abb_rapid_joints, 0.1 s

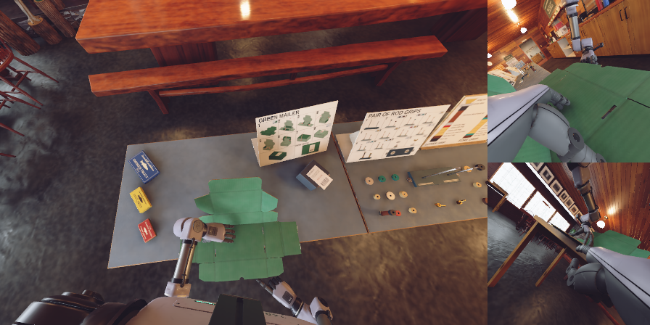R joints -33 13 49 123 -71 -160, -23 -152 705, 29 48 -83, 42 72 56, 0, tips 31 83 87, 30 143 97, 5 41 64, -11 38 59, -27 36 54. L joints -30 -6 110 39 -87 -96, 153 115 809, -7 -12 -99, 0 99 -12, 96, tips 44 32 111, 26 -105 125, 5 -108 124, -16 -106 122, -40 -102 103. Torso joints 606. Base. Head 8 68. Camera 216 8 1693, 36 5 -93, 14 -99 0
T_ROB_R: MoveAbsJ [-32.9,13.1,49.1,122.6,-70.6,-160.4], vmax, fine, tool0;
T_ROB_R: g_MoveTo 0.0;
T_ROB_R: Set_thumb [31.0,83.2,87.1];
T_ROB_R: Set_index [30.2,142.8,97.3];
T_ROB_R: Set_middle [5.0,40.6,63.5];
T_ROB_R: Set_ring [-11.2,37.6,58.9];
T_ROB_R: Set_little [-26.8,36.0,54.4];
T_ROB_L: MoveAbsJ [-30.5,-5.8,109.9,38.7,-86.7,-96.2], vmax, fine, tool0;
T_ROB_L: g_MoveTo 96.0;
T_ROB_L: Set_thumb [44.4,31.5,111.2];
T_ROB_L: Set_index [25.9,-104.9,124.6];
T_ROB_L: Set_middle [5.0,-108.0,124.2];
T_ROB_L: Set_ring [-16.1,-106.2,121.8];
T_ROB_L: Set_little [-39.7,-101.9,103.0];
Set_torso [605.9];
Set_base [0.0,0.0,0.0];
Set_head [8.0,68.4];

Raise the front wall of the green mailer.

T_ROB_R: MoveAbsJ [-33.0,11.3,52.4,119.9,-68.2,-157.7], vmax, fine, tool0;
T_ROB_R: Set_thumb [31.0,83.1,87.3];
T_ROB_R: Set_index [30.4,142.9,97.2];
T_ROB_R: Set_middle [5.0,40.6,63.4];
T_ROB_R: Set_ring [-11.3,37.9,59.0];
T_ROB_R: Set_little [-27.1,35.9,54.3];
T_ROB_L: MoveAbsJ [-30.2,-6.3,107.8,37.6,-85.5,-97.2], vmax, fine, tool0;
T_ROB_L: Set_thumb [43.3,33.5,110.2];
T_ROB_L: Set_index [25.9,-106.0,124.5];
T_ROB_L: Set_middle [5.0,-105.0,125.2];
T_ROB_L: Set_ring [-16.2,-106.2,121.8];
T_ROB_L: Set_little [-40.2,-102.6,102.8];
Set_base [0.1,-0.2,0.0];
Set_head [7.9,68.4];
